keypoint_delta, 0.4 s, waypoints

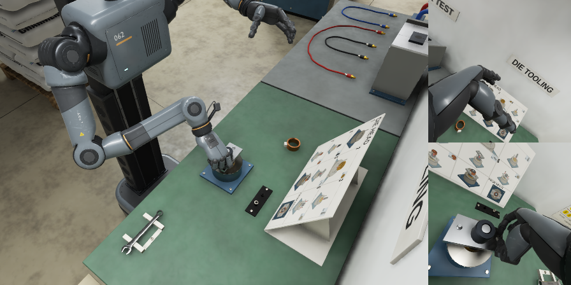R -4 826 614, 1 100 0, 59 -1 -81, 0, tips 15 36 107, 25 58 108, 6 43 68, -13 40 61. L 159 473 834, 0 27 -96, -100 3 1, 96, tips 17 13 122, 29 -106 123, 6 -107 125, -18 -107 121. Base. Camera 918, -2 76 65, 100 3 0

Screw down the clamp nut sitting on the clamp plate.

R501499501502501505496500492t501498500i500503500m500500502r500500501 L501500500 B500500500
